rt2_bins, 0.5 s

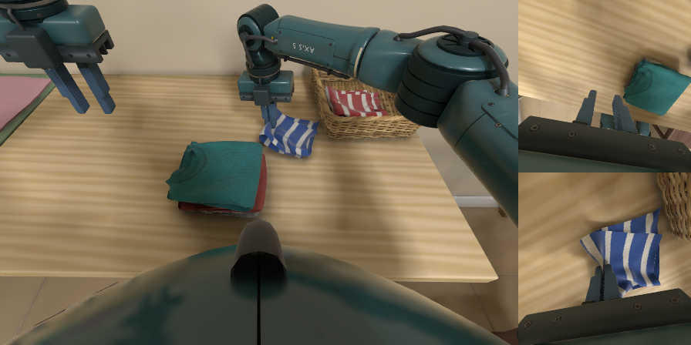R 563 -29 36, -4 -14 -99, -26 -96 14, 3. L 408 245 203, -1 2 -100, 1 -100 -2, 29. Base. Head 0 52. Camera 105 0 424, 62 0 -79, 0 -100 0

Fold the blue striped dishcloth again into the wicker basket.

0 126 116 163 130 128 128 255 128 128 128 128 128 128 189 128 128 128 128 128
